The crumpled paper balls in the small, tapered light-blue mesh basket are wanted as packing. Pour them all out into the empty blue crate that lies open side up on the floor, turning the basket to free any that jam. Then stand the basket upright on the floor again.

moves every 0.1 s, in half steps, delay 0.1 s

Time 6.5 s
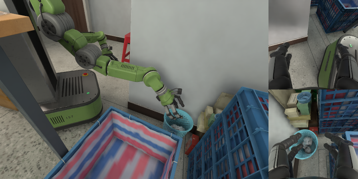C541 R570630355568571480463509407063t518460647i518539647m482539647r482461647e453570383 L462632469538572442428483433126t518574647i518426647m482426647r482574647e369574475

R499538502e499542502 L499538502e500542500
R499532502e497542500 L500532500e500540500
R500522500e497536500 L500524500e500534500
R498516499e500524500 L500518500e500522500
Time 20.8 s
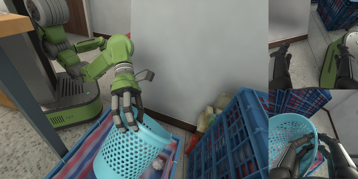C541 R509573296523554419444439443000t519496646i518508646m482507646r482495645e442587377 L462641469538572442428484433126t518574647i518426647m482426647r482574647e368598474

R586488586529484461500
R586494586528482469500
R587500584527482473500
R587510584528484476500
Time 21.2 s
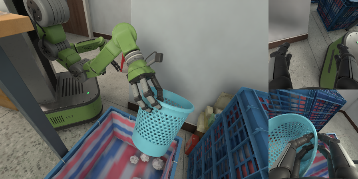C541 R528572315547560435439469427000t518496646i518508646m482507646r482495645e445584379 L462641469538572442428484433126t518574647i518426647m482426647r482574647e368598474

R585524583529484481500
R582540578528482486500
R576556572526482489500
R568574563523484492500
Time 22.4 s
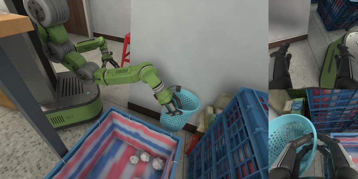C541 R565625348567571477460507409000t518496646i518508646m482507646r482495645e450592381 L462641469538572442428484433126t518574647i518426647m482426647r482574647e368598474

R521620508500494500500
R518616506t501528482i500457465r500537472
R515606504e524512495
R513592502e526508495
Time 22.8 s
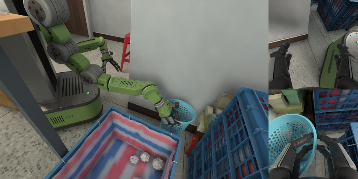C541 R570651350567571479462508408000t518496646i518508646m482507646r482495645e455595381 L462641469538572442428484433126t518574647i518426647m482426647r482574647e368598474

R510576503 Le500496500
R509558502
R507544500
R503538500
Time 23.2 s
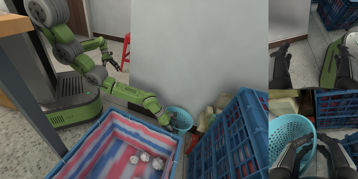C541 R572666350567571479462508408000t518496646i518508646m482507646r482495645e461594379 L462641469538572442428483433126t518574647i518426647m482426647r482574647e368598474

R503526500
R502518501
R499510502
hold
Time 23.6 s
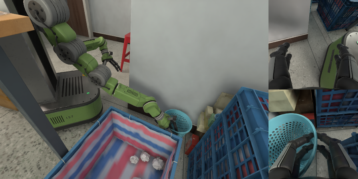C541 R573671350568571479463508408000t519496646i518508646m482507645r482495645e464593379 L462641469538572442428484433126t518574647i518426647m482426647r482574647e368598474

hold
hold
R500498500499500502500
hold
Ri500457464
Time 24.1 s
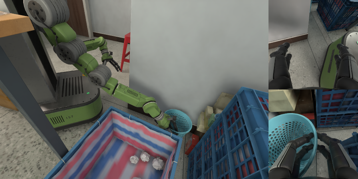C541 R573671350568570479462508408000t519496646i518508646m482507645r482495645e464593379 L462641469538572442428483433126t518574647i518426647m482426647r482574647e368598474

hold
R500496500
hold
R500498500
hold
Rt501527482m500460467r500537472
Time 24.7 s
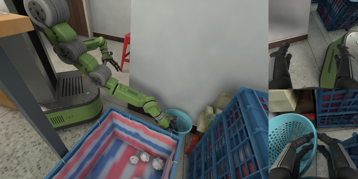C541 R574671350567571479463508408000t519496646i518508646m482507645r482495645e464593379 L462641469538572442428483433126t518574647i518426647m482426647r482574647e368598474

R500498500500500500500t500514492i500475485m500477486r500520488
Rt500499500i500501500m500501500r500499500
Rt500498500i500502500m500502500r500498500
Rt500498500i500502500m500502500r500498500
Rt500498500i500501500m500501500r500498500
Rt500498500i500502500m500501500r500498500
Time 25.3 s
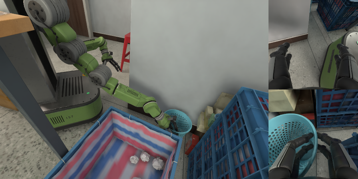C541 R574671350567571479463508408002t518493646i518511646m482511646r482492645e464593379 L462641469538572442428483433126t518574647i518426647m482426647r482574647e368598474

Rt500490500i500508500m500508500r500492501
Rt500486500i500513500m500514500r500486501
Rt500482500i500517500m500518500r500482501
Rt500486500i500514500m500514500r500484500
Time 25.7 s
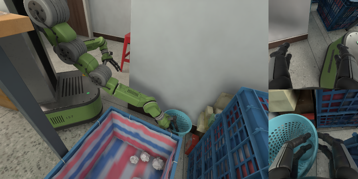C541 R574671350567571479463508408023t518481646i518520647m482520646r482483646e464593379 L462641469538572442428483433126t518574647i518426647m482426647r482574647e368598474

R497498500t500491500i500508500m500508500r500490500
Rm500503500
hold
hold
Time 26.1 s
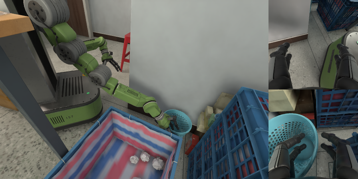C541 R573671350567571479463508408045t518470646i518531647m482530647r482470646e463593379 L462641469538572442428483433126t518574647i518426647m482426647r482574647e368598474

R497490500
R493478502503498500500
R488456503
R482430504500500500500
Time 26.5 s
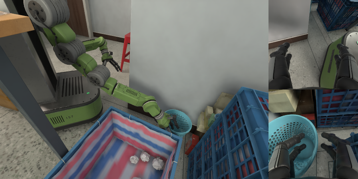C541 R572667350568571480463509407045t518470646i518531647m482530647r482470646e460594379 L462641469538572442428483433126t518574647i518426647m482426647r482574647e368598474

R475414507
R468410509
R464416511
R466426512
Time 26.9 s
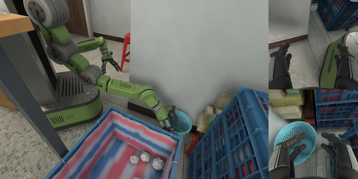C541 R566649352568571480463508407045t518470646i518531647m482530647r482470646e449596382 L462641469538572442428483433126t518574647i518426647m482426647r482574647e368598474

R470440510
R474450508
R481466506
R490482503
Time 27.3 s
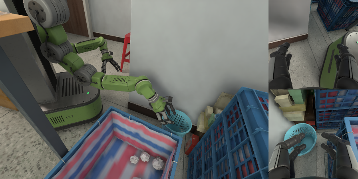C541 R560638354568571480463508407045t518470646i518531647m482530647r482470646e443595384 L462641469538572442428483433126t518574647i518426647m482426647r482574647e368598474

hold
hold
hold
hold
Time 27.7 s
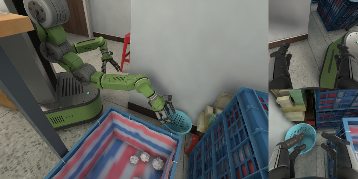C541 R560638354567571480463508407045t518470646i518531647m482530647r482470646e442595384 L462641469538572442428483433126t518574647i518426647m482426647r482574647e368598474

hold
hold
hold
hold
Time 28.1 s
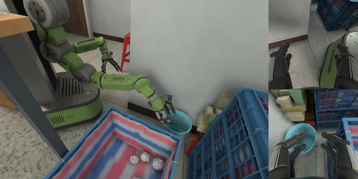C541 R560638354567571480463508407045t518470646i518531647m482530647r482470646e442595384 L462641469538572442428483433126t518574647i518426647m482426647r482574647e368598474

hold
hold
hold
hold
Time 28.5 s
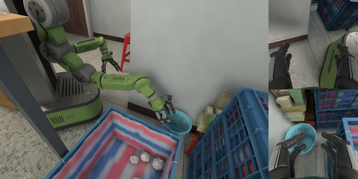C541 R560638354567571480463508407045t518470646i518531647m482530647r482470646e442595384 L462641469538572442428483433126t518574647i518426647m482426647r482574647e368598474

done
